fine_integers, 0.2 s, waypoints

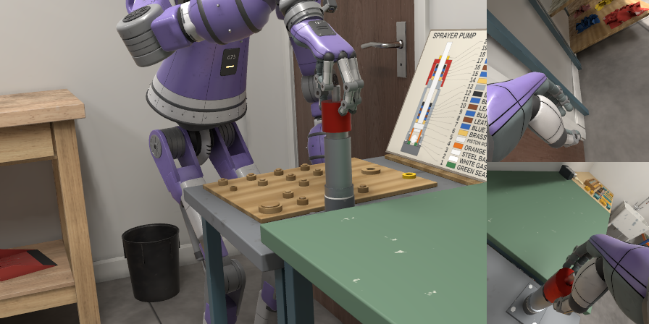R 649 -247 974, 0 -1 -100, 98 -19 0, 49, tips 14 14 125, 24 78 126, 6 78 126, -10 42 58. L 197 277 435, 0 0 -100, -100 1 0, 34, tips 15 -22 124, 21 -72 125, 4 -71 126, -12 -72 122. Base. Camera 1365 -990 1121, -78 59 -22, 62 78 -7
64887,-24666,97442,24233,19956,-84,4914,1425,1357,12461,2361,7778,12551,565,7764,12570,-991,4210,5817,19700,27651,43477,-22144,22275,11,3423,1522,-2234,12443,2099,-7175,12534,412,-7139,12555,-1244,-7210,12164,0,0,0

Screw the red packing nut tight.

64863,-24799,97442,18729,25286,-70,4789,1510,1485,12463,2359,7800,12553,645,7805,12570,-995,4007,6328,19710,27641,43463,-22144,22278,13,3442,1476,-2245,12487,2093,-7122,12537,415,-7153,12560,-1248,-7254,12167,-8,-4,-4
